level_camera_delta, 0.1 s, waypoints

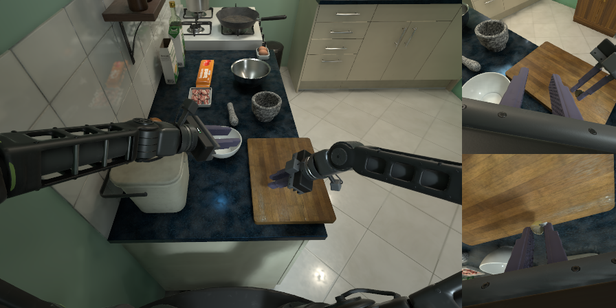R 136 624 426, -51 81 28, -27 17 -95, 18. L -1 461 464, 66 51 54, 55 16 -82, 33. Camera 705, 0 75 66, 100 0 0

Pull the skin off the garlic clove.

R518490498524477500493 L537520497503526497500
